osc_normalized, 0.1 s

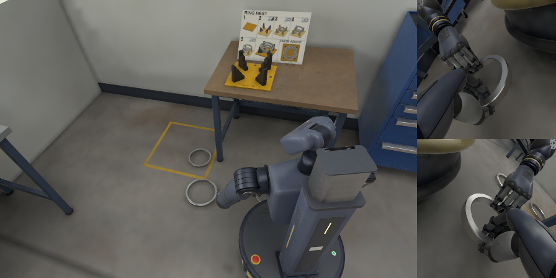R 393 -44 74, 0 13 -99, 0 99 13, 10, tips 15 37 124, 22 60 125, 4 63 125, -12 70 122, -27 57 109. L 392 94 73, 0 -13 -99, 0 99 -13, 9, tips 15 -36 124, 19 -59 125, 4 -61 125, -13 -68 121, -27 -57 109. Base. Camera -527 343 1624, 69 2 -72, -5 -100 -8

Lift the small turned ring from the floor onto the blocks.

[-0.003, 0.004, 0.048, 0.000, 0.000, 0.000, 1.00, 0.000, 0.000, 0.000, 0.000, 0.000, 0.000, 0.000, 0.000, 0.000, 0.000, 0.000, 0.000, 0.000, 0.000, 0.000, 0.004, -0.001, 0.049, 0.000, 0.000, 0.000, 1.00, 0.000, 0.000, 0.000, 0.000, 0.000, 0.000, 0.000, 0.000, 0.000, 0.000, 0.000, 0.000, 0.000, 0.000, 0.000, 0.000, 0.000, 0.000]
